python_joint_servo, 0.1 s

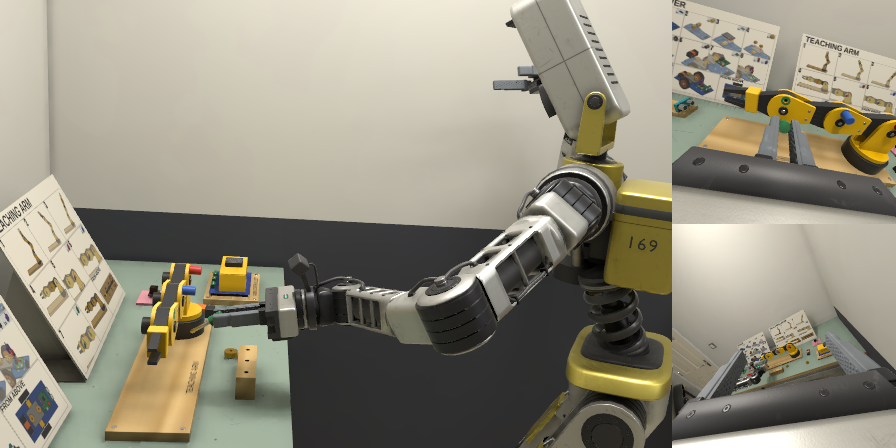R joints 41 63 47 128 -68 89 36, 271 -296 526, 76 64 -7, 59 -74 -31, 110. L joints 34 70 -61 113 -21 -70 -77, 519 435 136, 85 51 -15, 51 -86 0, 15. Torso joints 391. Base. Camera -104 1375 582, 41 -88 -24, -90 -43 7
right.servo_j([0.724, 1.094, 0.821, 2.238, -1.179, 1.550, 0.625])
right.gripper.move(0.110)
left.servo_j([0.594, 1.226, -1.058, 1.965, -0.372, -1.227, -1.339])
left.gripper.move(0.015)
torso.move(0.391)
base.move(0.000, 0.000, 0.000)

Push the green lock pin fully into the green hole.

left.servo_j([0.565, 1.184, -1.073, 1.896, -0.562, -1.243, -1.254])
left.gripper.move(0.000)
